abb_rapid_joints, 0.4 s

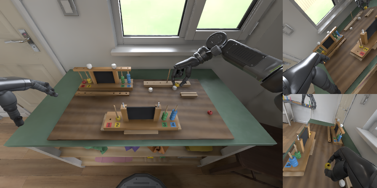R joints 105 41 -90 66 131 -80 -39, 559 -187 149, -33 13 -94, 36 93 0, 9, tips 15 30 124, 16 63 125, 7 45 64, -10 41 58, -22 41 52. L joints 113 93 -69 133 97 -83 27, 356 333 223, 0 0 -100, -97 26 0, 96, tips 15 12 123, 21 -106 124, 4 -106 125, -13 -107 122, -28 -104 102. Torso joints 184. Base. Head 0 37. Camera 160 0 487, 69 0 -72, 0 -100 0
T_ROB_R: MoveAbsJ [104.7,41.0,-90.0,65.8,131.2,-80.1,-38.5], vmax, fine, tool0;
T_ROB_R: g_MoveTo 9.2;
T_ROB_R: Set_thumb [15.4,29.7,124.2];
T_ROB_R: Set_index [15.8,63.2,125.4];
T_ROB_R: Set_middle [6.8,44.6,64.1];
T_ROB_R: Set_ring [-9.8,41.4,57.9];
T_ROB_R: Set_little [-21.8,40.8,52.4];
T_ROB_L: MoveAbsJ [112.6,93.4,-68.6,132.9,96.9,-82.6,27.2], vmax, fine, tool0;
T_ROB_L: g_MoveTo 96.0;
T_ROB_L: Set_thumb [15.1,12.0,123.1];
T_ROB_L: Set_index [21.1,-105.7,124.2];
T_ROB_L: Set_middle [4.0,-106.2,125.3];
T_ROB_L: Set_ring [-12.5,-106.9,121.6];
T_ROB_L: Set_little [-28.1,-104.4,102.2];
Set_torso [184.1];
Set_base [0.0,0.0,0.0];
Set_head [-0.1,37.1];

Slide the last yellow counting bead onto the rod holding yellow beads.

T_ROB_R: MoveAbsJ [106.5,31.4,-89.2,68.8,134.2,-84.8,-41.1], vmax, fine, tool0;
T_ROB_R: g_MoveTo 0.0;
T_ROB_R: Set_thumb [15.5,35.5,122.9];
T_ROB_R: Set_index [16.2,58.0,123.6];
T_ROB_R: Set_ring [-9.5,40.9,57.7];
T_ROB_R: Set_little [-21.4,40.8,52.3];
T_ROB_L: MoveAbsJ [112.5,93.5,-68.8,133.0,96.8,-82.4,27.1], vmax, fine, tool0;
Set_base [0.1,-0.1,0.0];
